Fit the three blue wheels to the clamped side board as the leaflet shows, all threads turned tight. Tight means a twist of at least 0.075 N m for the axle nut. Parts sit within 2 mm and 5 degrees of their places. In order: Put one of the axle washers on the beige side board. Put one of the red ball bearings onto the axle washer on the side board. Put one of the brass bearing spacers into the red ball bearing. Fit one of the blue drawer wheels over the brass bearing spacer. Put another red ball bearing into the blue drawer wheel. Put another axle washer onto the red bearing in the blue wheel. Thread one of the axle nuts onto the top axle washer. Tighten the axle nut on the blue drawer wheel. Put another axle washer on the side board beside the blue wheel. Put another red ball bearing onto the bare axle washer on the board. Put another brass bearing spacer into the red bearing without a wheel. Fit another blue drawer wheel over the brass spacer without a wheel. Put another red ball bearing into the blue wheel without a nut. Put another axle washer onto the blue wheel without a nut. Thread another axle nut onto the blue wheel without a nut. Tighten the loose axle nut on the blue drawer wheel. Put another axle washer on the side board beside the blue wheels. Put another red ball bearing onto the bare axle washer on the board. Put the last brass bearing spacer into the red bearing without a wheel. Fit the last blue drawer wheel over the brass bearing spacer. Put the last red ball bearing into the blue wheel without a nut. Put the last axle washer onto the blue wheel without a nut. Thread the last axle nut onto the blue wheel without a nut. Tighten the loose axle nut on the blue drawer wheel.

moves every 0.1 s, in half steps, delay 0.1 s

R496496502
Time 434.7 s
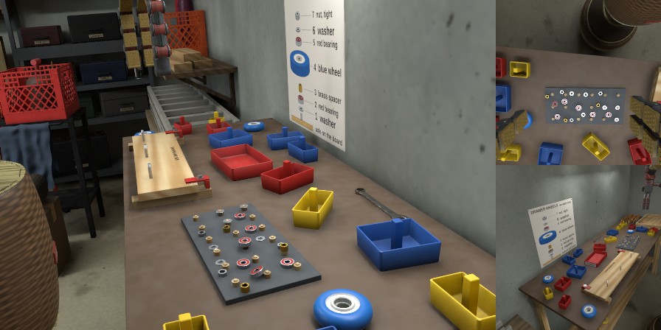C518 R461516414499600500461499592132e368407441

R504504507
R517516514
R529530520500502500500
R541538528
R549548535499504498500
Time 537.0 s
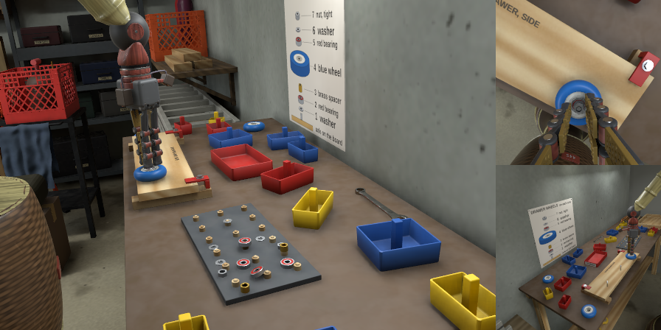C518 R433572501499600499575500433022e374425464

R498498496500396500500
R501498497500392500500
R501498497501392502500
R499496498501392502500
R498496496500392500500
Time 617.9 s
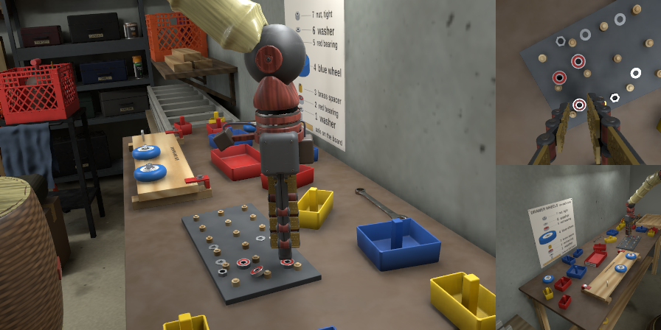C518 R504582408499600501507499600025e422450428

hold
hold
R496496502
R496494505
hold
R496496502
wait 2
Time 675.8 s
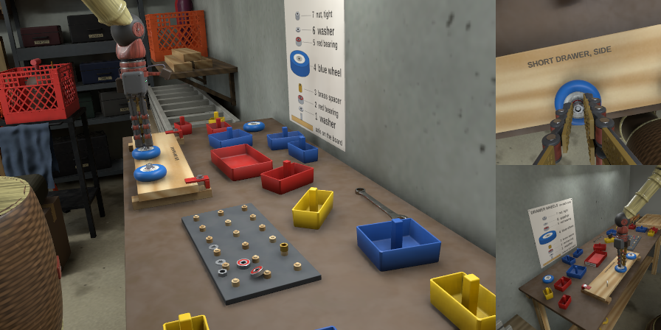C518 R421572544500600499510499401013e375431484

R500496496502606499500
R500496496500608500496
R500496496500608500500
R498496496500610500500
R498496496500610500500
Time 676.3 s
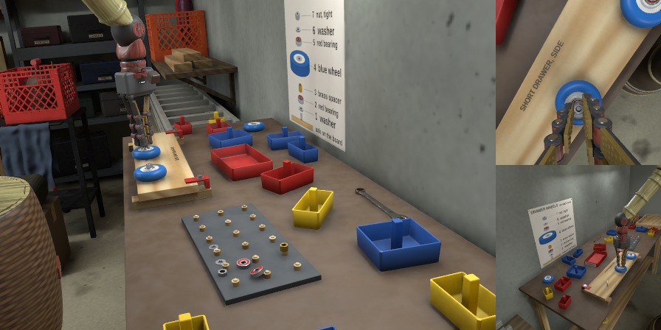C518 R421572544499600499428499430012e375431483

R498496496500610500500
R498496496500608500500
R498496496500608500500
R498496496500610500500
R498496496500610500500
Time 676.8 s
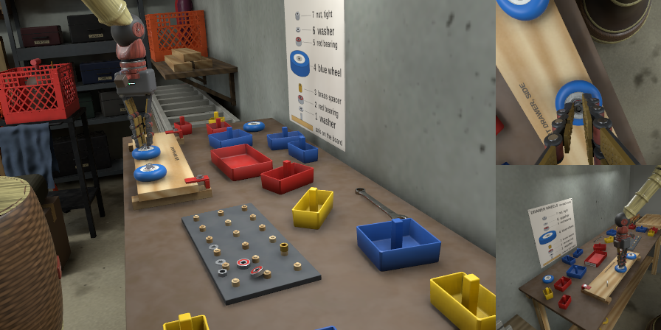C518 R421572544500600499403500524012e375431483

R498496496500608500500
R498496496500608500500
R498496496500610500500
R499496498500610500500
R499496498500608500500
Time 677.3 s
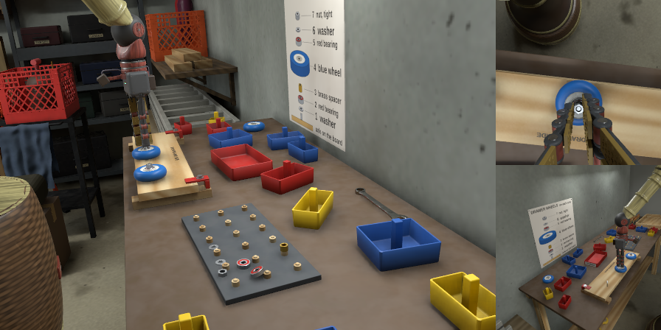C518 R421572544499600499468501595012e375431483

R499496498502608499500
R499496498502610499500
R499496498500610500500
R499496498500610500500
R499496498500608500500
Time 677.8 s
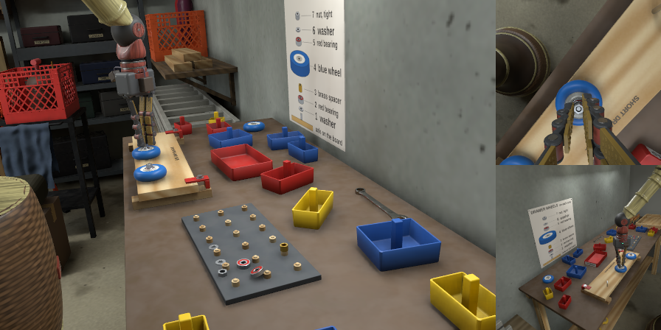C518 R421573544499600499563501577012e376431484

R499496498502608499500
R499496498501610497500
R499496498499610498500
R501496497500602500500
R501496497500564500500
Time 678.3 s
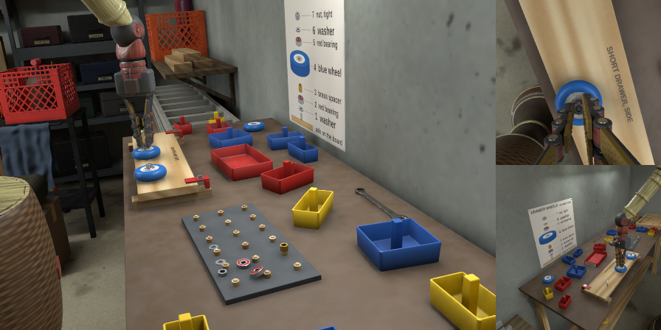C518 R421573544499600499599500488012e375431484

hold
hold
R501496497502500499500
hold
hold
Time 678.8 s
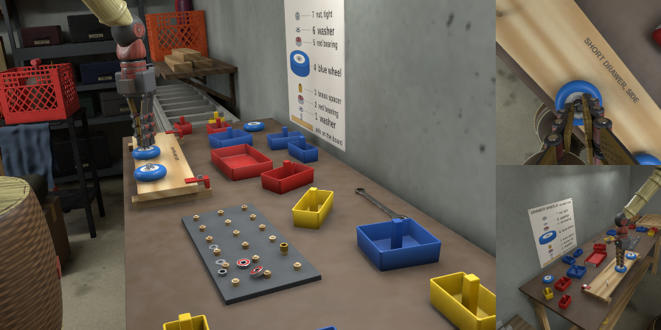C518 R421573544499600499592501460012e376431484

R501496497500498500510
R501496497500498500508
hold
R501496497499490498500
R498498496499454498500
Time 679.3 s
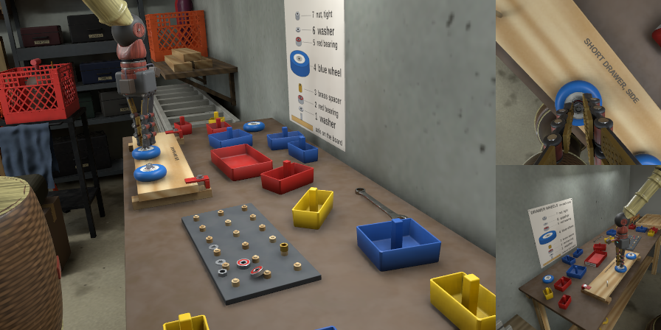C518 R421572544499600499592501460016e376431484

R496498497500416500500
R498496496501396502500
R498496496501392502500
R498496496500392500500
R499498498502390499500
